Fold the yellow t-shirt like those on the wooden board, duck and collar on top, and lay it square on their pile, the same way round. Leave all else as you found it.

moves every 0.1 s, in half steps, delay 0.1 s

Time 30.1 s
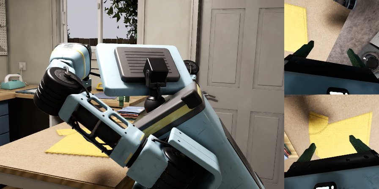C508 R481567602499600500483500401110e557527604 L449562501500600499484499401110e452528427

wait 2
R500502500 L500502500
Re501494503 Le499494497
Re502488505 Le497488497
Re502484507 Le497486497
Re502484507 Le495486496
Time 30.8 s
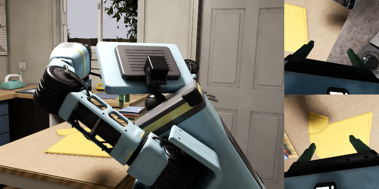C508 R481567602499600500483500401110e557526605 L449562501500600499484499401110e452527427

Re502482507 Le498484495
Re502480507 L498502499e498482495
Re501480509 Le495480496
Re501478509 Le495478496
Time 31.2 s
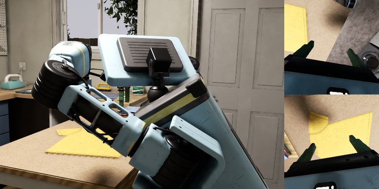C508 R481567603499600500483500401110e557522606 L449562501500600499484499401110e451523426

R500502500e501476509 Le497478497
Re501476509 L500502500e497478497
Re501476509 Le497476497
R500500500e499476508 Le499476497
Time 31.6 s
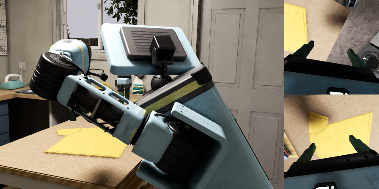C508 R481568603500600500483500401110e558517608 L449562501500600499484499401110e450518425

Re499476508 Le499476497
Re499476508 Le499478497
Re500478506 Le501478498
R501500498e498482506 L500500500e500480500
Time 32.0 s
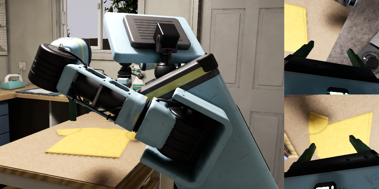C508 R481567603499600501483500401110e558511610 L449562501500600499484499401110e450513424

R501498498e500484506 Le500482500
Re501484504 L499496502e502484501
R500498500 Le502488501
L500498500
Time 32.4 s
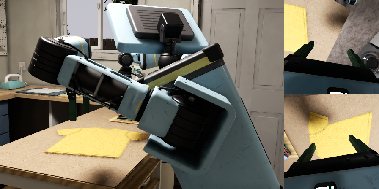C508 R481567602500600501483500401110e557507611 L449562501501600499484499401110e450509424

hold
hold
hold
hold
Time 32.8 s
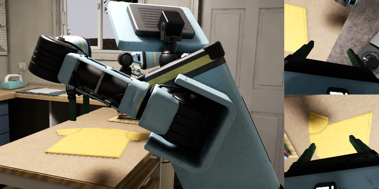C508 R481567602500600500483500401110e557507611 L449562501501600499484499401110e450508424

hold
E510503
E531509
E553515
E559516
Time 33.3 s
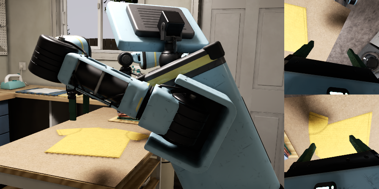C508 R481567602500600501483500401110e557507611 L449562501501600499484499401110e450508424

E544512
hold
hold
L500500500
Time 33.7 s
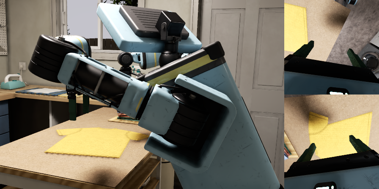C508 R481567602500600501483500401110e557507611 L449562501501600499484500401110e450508424

hold
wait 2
R500500500500498500500 L500500497
R502500501500496500500 L501500496500504500500
R502500501500494500500 L500500493500508500500
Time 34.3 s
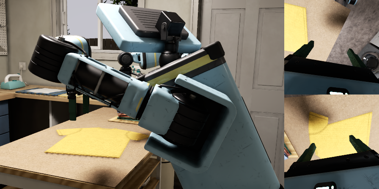C508 R481567602500600501484500401110e557507611 L449562501500600499484499401110e450508424

R502502501500492500495 L498502489500510500495
R502502504500488500500 L499502484500512500500
R502500504500484500495 L498502482500516500497
R504500505500480500500 L499502477500518500500
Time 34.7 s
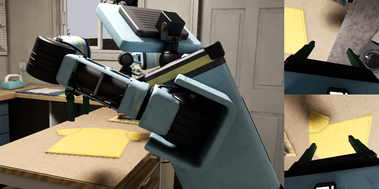C508 R481568603499600501490500400105e558508612 L449562499500600499476500403105e450509422

R504502505500478500495 L498504472500522500496
R504502505500476500500 L496504471500524500500
R504502505500472500496 L497504469500526500495
R505504506500470500500 L497504466500530500500
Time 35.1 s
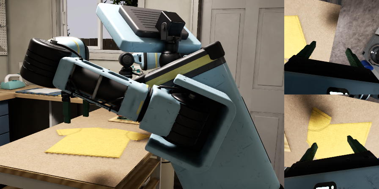C508 R482568604499600500507500400097e559510612 L448563493500600500461500408098e449510416

R507504507500468500495 L498504462500532500495e498502464
R507504507500468500500 L497506459499532502500
R505502506500466500494 L497506459499534502495
R507504507500464500500 L497508459498536499500
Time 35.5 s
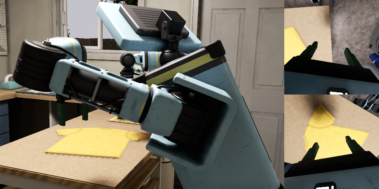C508 R483568606499600500531500405088e560512613 L448564485500600500440500420088e448511408

R506502509500464500495 L497504456500536500494
R507504507500464500500 L495504455500536500500
R507504507500462500494 L495506455500536500495
R507504507500462500500 L497506456500536500500
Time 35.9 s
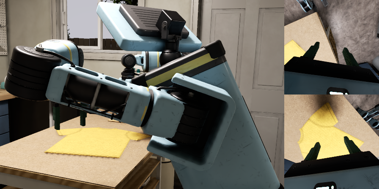C508 R485569607499600500556500417077e562514614 L447565475500600500420500440077e448515398

R507504507500464500495 L497506456500538500495
R507502507500464500500 L498506457498536499500e509506460
R507502507500464500495 L498506457497534500495
R506504509500466500500 L496504461499534502500
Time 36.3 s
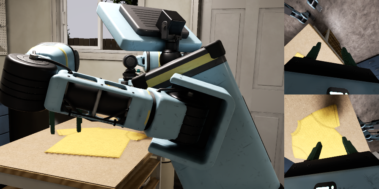C508 R486570609499600499577500437066e564515614 L446567465500600500407500464067e449518388

R506504509500468500496 L498506462500532500496
R505502506500470500500 L498504464500530500500
R504502505500472500497 L497504466500528500496
R504502505500476500500 L497504469500524500500
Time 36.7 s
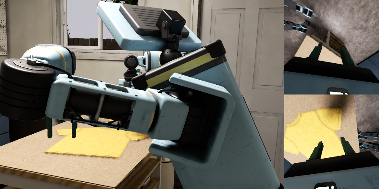C508 R488571611500600499591500458057e565515613 L446568457500600500401500489058e451521380

R504502505500478500500 L497504473500522500500
R504502505502480501500 L497504476500520500500
R505502503502482501496 L498502479500518500497
R503502502500486500500 L499502484500514500500
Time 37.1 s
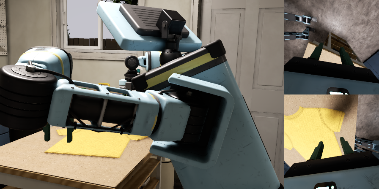C508 R489571612499600500597500474054e566515613 L445569451500600500400500506054e453523374

R500500503500490500500 L499502487500510500500
R500500503500492500500 L500502493498506499500
R502500501 L499500494497504500500
L500500497
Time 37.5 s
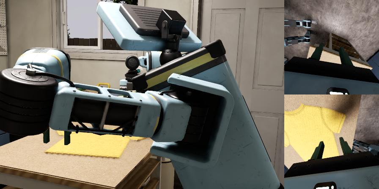C508 R489572612499600500599500483050e566515613 L445569448500600500401500515051e455524372

hold
hold
hold
B500498500
B500495500
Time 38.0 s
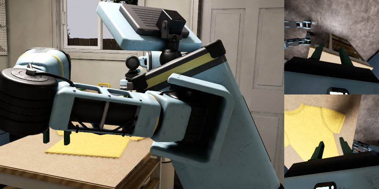C508 R489572612499600500599501484050e566515613 L445569447500600499401500516051e455524372

B500492500
B499489500
B499486500
B499483500
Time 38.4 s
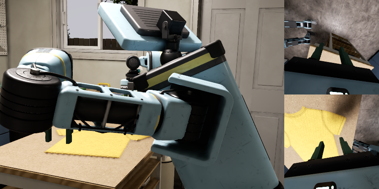C508 R490572616500600500599500484050e567515616 L445569451500600500401500516051e455524375

B499480500
B499477500
B499475501
B499473501
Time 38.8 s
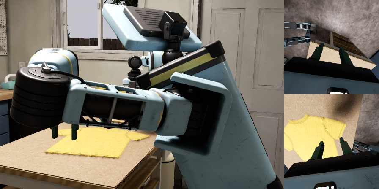C508 R492572625499600500599500484050e569515625 L447569460500600500401500516051e457524383

B499470500
B498468500
B498466500
B498465500
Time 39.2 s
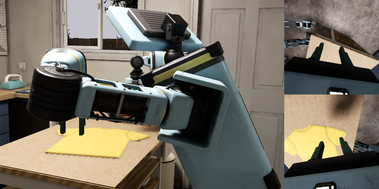C508 R494572639499600500599500484050e571515638 L450569473500600499401500515051e460524396

B498464500
B499463501
B499462501
B498462500
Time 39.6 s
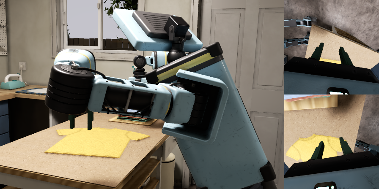C508 R498572654499600500599501484050e574515653 L454569489500600500401500515051e463524412

B498462500
B498462501
B498462501
B498462500
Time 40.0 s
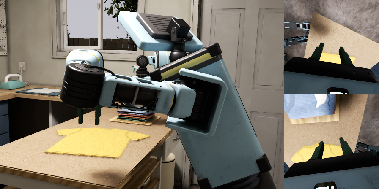C508 R501572671499600500599501484050e578515670 L457569506500600499401500515051e467524428

B498463500
B498465500
B499466500
B499468500
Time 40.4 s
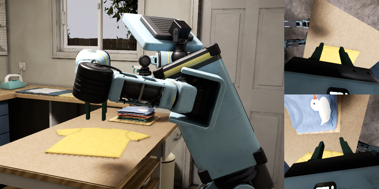C508 R504572687499600500599501484050e581515686 L461569522500600499401500515051e470524444

B499470501
B498472501
B498474500
B499477500
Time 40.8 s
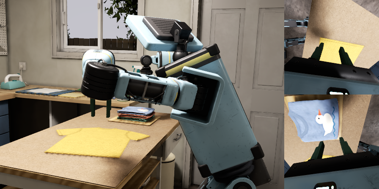C508 R507572700499600500599500484050e583515699 L463569534500600499401500515051e473524457

B499479500
B499482500
B500485500
B500488500
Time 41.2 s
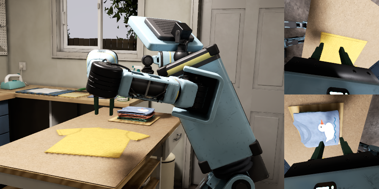C508 R508572708499600500599500484050e585515709 L465569543500600499401500515051e475524467

B499492500
B499495500
hold
hold
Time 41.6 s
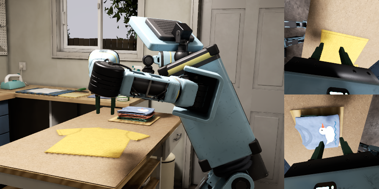C508 R509572712499600500599501484050e586515713 L466569546500600499401500515051e476524470

hold
E507497
E529488
E561475
